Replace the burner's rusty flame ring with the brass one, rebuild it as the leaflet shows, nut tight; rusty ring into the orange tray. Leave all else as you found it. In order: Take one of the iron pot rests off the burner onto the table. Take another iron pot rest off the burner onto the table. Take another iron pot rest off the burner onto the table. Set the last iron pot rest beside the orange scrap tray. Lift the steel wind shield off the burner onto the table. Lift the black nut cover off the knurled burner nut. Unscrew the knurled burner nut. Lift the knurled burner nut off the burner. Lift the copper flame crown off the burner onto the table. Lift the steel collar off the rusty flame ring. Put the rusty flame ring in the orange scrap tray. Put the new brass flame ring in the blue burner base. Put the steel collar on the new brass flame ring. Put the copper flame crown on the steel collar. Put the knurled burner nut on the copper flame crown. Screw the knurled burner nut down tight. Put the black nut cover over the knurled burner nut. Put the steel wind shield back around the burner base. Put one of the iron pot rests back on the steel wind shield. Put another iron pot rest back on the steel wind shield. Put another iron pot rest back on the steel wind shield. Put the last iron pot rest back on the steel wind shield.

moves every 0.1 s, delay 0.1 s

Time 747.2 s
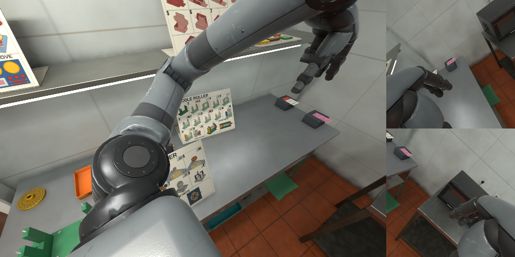C544 R641547226499600500582501558096t517487622i529606623m506607625r482607621e589535138 L563535323500600500418500443096t517511623i529397624m506395625r487460567e485545350 E554543

L491527517t500490501i499512500m500512500e459501502
L489536523500499500500t500488500i499512500m500512500e458509500
L487542526500498500500t500490500i499512500m500512500
L488543527500498500500t500490500i499513500m500512500
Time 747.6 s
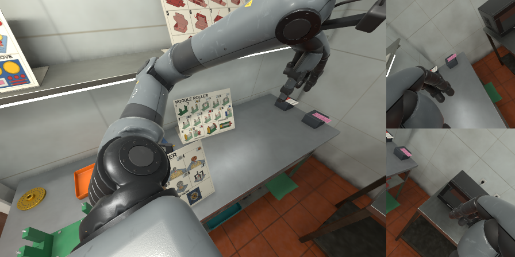C544 R641547226499600500582501558096t517487622i529606623m506607625r482607621e589535138 L560548331500600500419500442072t517498624i527410625m506409625r487460567e467549350 E554543

L489543527500498500500t500488500i499512500m500512500
L489543527501498500500t500489500i500505500m500505500
L488543526501498500500i500504500m500505500
L488543526500498500500t500498500m500503500
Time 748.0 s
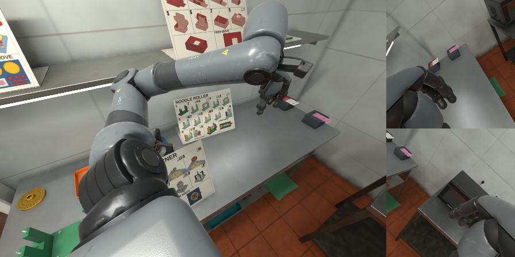C544 R641547226499600500582501558096t517487622i529606623m506607625r482607621e588535138 L554570344501600500421500439047t517484624i526422625m506421625r487460567e450555346 E554543

L488543527500498500500t500502500i500501500m500501500
L488544527500498501500t500495499i500504499m500503499r500499499
L488544527500498501500t500499500i500501500m500501500r500499500
L488543527501498500500t500495500i500502500m500503500
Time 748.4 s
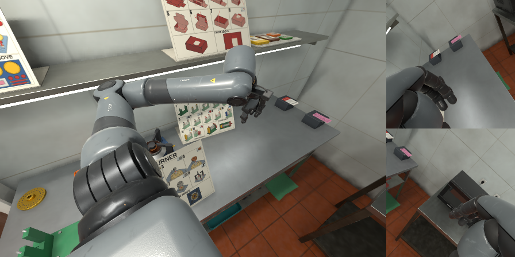C544 R641547226499600500582501558096t517487622i529606623m506607625r482607621e589535138 L550587355500600499422499437042t517483624i526425624m506424624r487460566e441561342 E554543

L488544527501498500500t500501500i500498500m500500501
L488543527500498500500i500499500
L487542527500498500500m500499500
L485541526501498500500e490511492
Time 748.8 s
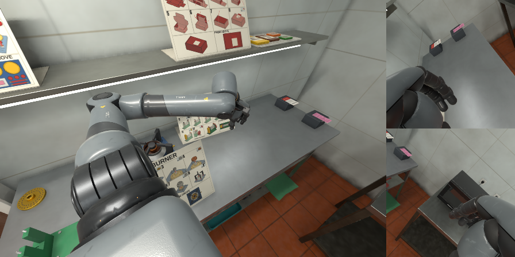C544 R641547226499600500582501558096t517487622i529606623m506607625r482607621e589535138 L545606367500600499424500435042t517482624i526424624m506424625r487459567e436568338 E554543

L482539525501498500500e488508491
L478536524
L473532523500502500500
L469528522500507500500
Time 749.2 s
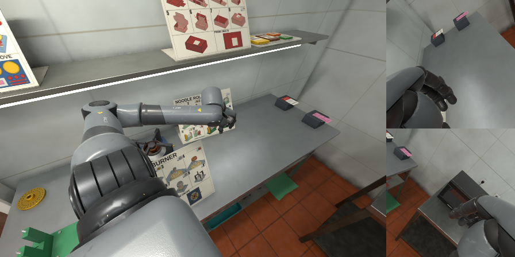C544 R641547226499600500582501558096t517487622i529606623m506607625r482607621e588535138 L536623378500600500425500433043t517483623i526424624m506424625r487459567e430571334 E554543

L464525520500511500500
L460522519500512500500
L458520519500512500500
L456518518500512500500
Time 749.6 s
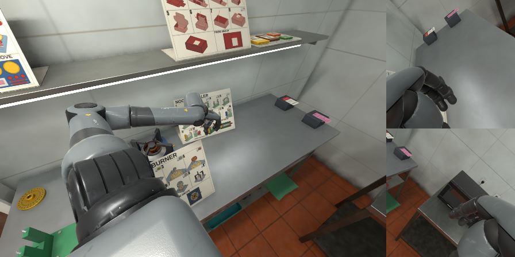C544 R641547226499600500582501558096t517487622i529606623m506607625r482607621e589535138 L520633387500600500416500446043t517483623i526424624m506424625r487459567e423566329 E554543

L454516517500512500500
L453515517500512500500
L454513516500512501500
L456511515501512501500
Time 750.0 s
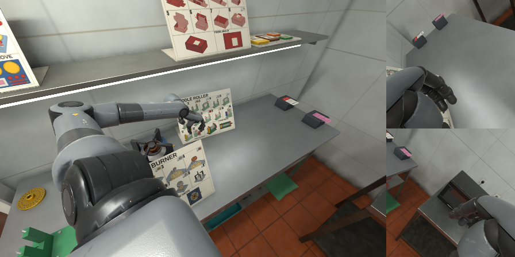C544 R641547226499600500582501558096t517487622i529606623m506607625r482607621e589535138 L500641396501600500407501462043t517483623i526424624m506424625r487459567e418566325 E554543

L459509513503512501500
L462507510505511501500
L463505509506511501500
L462503509506511501500
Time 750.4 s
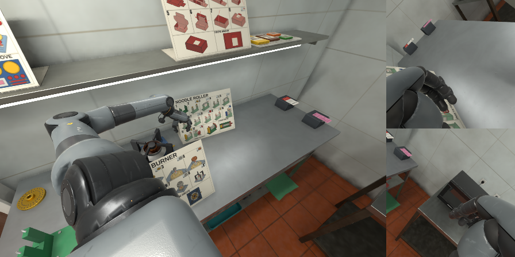C544 R641547226499600500582501558096t517487622i529606623m506607625r482607621e589535138 L482644401501600506402502479043t517483623i526424624m506424625r487459567e416572320 E554543

L462502509506511501500
L462502508506510501500
L461502508506510501500
L461501509506511502500e501501501
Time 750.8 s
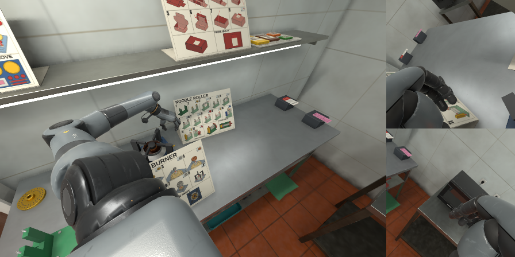C544 R641547226499600500582501558096t517487622i529606623m506607625r482607621e589535138 L465645405502599515400503495043t517483623i526424624m506424625r487459567e416576318 E554543

L462501509506511501500e503500503
L463501508506510501500
L469502506505508501500
L476501505503506501500
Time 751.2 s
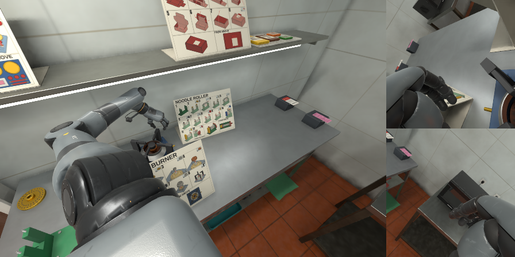C544 R641547226499600500582501558096t517487622i529606623m506607625r482607621e589535138 L448646410504597524401501511043t517483623i526424624m506424625r487459567e417577319 E554543

L487500503502504501500
hold
hold
hold
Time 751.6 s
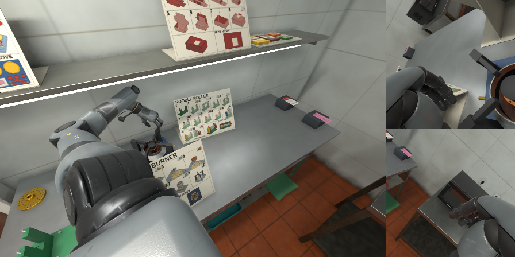C544 R641547226499600500582501558096t517487622i529606623m506607625r482607621e589535138 L444646411505596527401500516043t517483623i526424624m506424625r487459567e418577320 E554543

L501506502500499500500t500498500i500502500m500502500
L502513504500498500500t500495500i500504500m500505500
L503520505i500504500
L503525507500499501500t500495500i500504500m500505500
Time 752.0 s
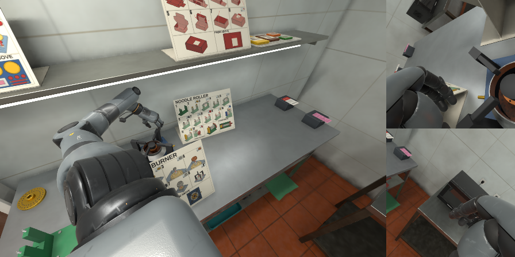C544 R641547226499600500582501558096t517487622i529606623m506607625r482607621e589535138 L445650412504596527401500514037t517480624i526427624m506427625r487459567e421580322 E554543

L502526507t500496500i500504500m500505500
L501523506t500496500i500504500m500505500
L500516504t500496500i500504500m500505500
L500509502t500496500i500504500m500505500
